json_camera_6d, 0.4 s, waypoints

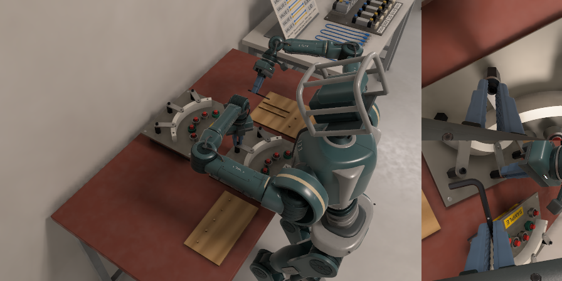R 187 -210 1626, -40 91 15, -45 -5 -89, 6. L 110 5 1590, 3 68 73, 97 -21 16, 12. Base. Camera 1239, -3 -68 -74
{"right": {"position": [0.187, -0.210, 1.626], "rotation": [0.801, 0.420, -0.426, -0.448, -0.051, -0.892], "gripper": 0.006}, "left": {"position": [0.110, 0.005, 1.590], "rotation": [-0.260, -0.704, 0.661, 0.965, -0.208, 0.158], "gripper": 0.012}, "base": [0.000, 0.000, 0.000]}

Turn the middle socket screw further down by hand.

{"right": {"position": [0.187, -0.210, 1.626], "rotation": [0.801, 0.420, -0.426, -0.448, -0.051, -0.892], "gripper": 0.000}, "left": {"position": [0.111, 0.004, 1.591], "rotation": [-0.269, -0.702, 0.659, 0.963, -0.214, 0.164], "gripper": 0.027}, "base": [0.000, 0.000, 0.000]}
